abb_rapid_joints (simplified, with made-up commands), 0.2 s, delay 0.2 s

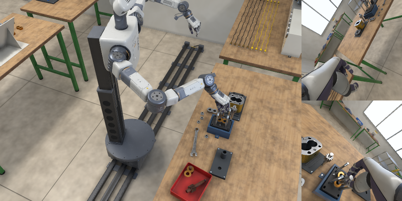R joints 78 42 -82 87 42 -72 63, 689 -261 184, 5 -11 -99, 97 -23 7, 9, tips 15 34 124, 24 58 125, 6 58 126, -10 43 56, -22 42 51. L joints 33 97 -43 108 104 -40 -35, 479 465 218, 15 15 -98, -78 62 -2, 19, tips 15 -23 124, 15 -71 125, 7 -44 74, -10 -41 66, -21 -40 59. Torso joints 815. Base. Camera 497 -1351 1372, -14 67 -73, 98 18 -3
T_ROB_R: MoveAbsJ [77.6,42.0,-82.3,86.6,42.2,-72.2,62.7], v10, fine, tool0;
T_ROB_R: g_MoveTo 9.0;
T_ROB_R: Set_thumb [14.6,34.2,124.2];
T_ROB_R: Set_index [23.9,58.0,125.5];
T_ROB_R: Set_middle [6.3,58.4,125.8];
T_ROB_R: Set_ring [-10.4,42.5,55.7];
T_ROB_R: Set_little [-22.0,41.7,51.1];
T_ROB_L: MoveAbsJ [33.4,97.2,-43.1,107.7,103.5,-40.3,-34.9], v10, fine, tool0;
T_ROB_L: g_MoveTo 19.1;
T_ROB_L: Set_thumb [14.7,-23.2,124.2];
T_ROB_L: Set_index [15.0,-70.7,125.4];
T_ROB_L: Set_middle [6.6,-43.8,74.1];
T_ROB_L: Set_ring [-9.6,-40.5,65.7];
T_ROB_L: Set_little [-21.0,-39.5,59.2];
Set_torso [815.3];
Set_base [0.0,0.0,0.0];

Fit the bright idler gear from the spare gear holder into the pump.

T_ROB_R: MoveAbsJ [76.8,41.6,-82.4,85.5,42.0,-71.5,62.5], v30, fine, tool0;
T_ROB_R: g_MoveTo 0.0;
T_ROB_R: Set_thumb [16.7,53.0,117.6];
T_ROB_R: Set_index [21.8,48.8,122.5];
T_ROB_R: Set_middle [6.3,49.7,121.5];
T_ROB_R: Set_ring [-10.7,42.5,56.0];
T_ROB_R: Set_little [-21.3,40.8,51.8];
T_ROB_L: MoveAbsJ [33.4,97.4,-43.2,107.8,103.7,-40.1,-35.0], v10, fine, tool0;
T_ROB_L: Set_thumb [14.9,-23.7,124.2];
T_ROB_L: Set_index [15.0,-70.5,125.4];
T_ROB_L: Set_middle [6.6,-43.9,74.4];
T_ROB_L: Set_little [-21.7,-39.5,59.1];
